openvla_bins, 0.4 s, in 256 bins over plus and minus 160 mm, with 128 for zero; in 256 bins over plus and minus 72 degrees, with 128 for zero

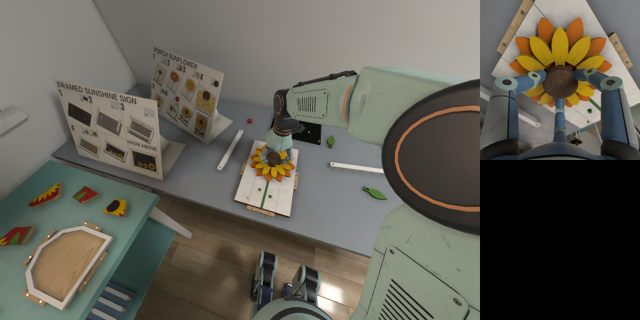R 133 -12 634, -1 56 83, -4 83 -56, 50, tips 0 -33 146, 29 16 146, -29 17 146. Base. Camera 574, 0 -56 -83

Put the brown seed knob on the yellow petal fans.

128 128 129 128 145 153 63 128 129 128 126 127 127 130 127 127 128 128 128
